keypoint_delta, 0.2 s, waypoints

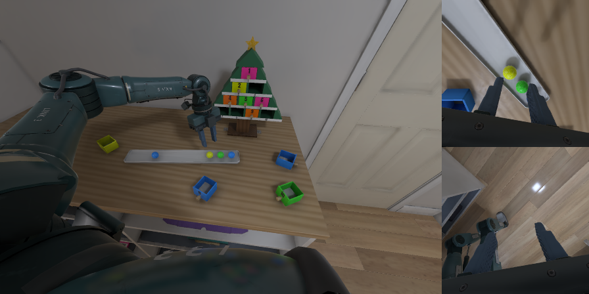R 474 369 -70, 0 100 -1, 76 0 -65, 60. L -45 409 474, 13 98 -13, 75 -1 66, 38. Base. Head 26 43. Camera 487, 0 68 73, 100 0 0

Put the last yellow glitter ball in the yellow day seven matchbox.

R500500500 L488515497507497494512496489 B500500500
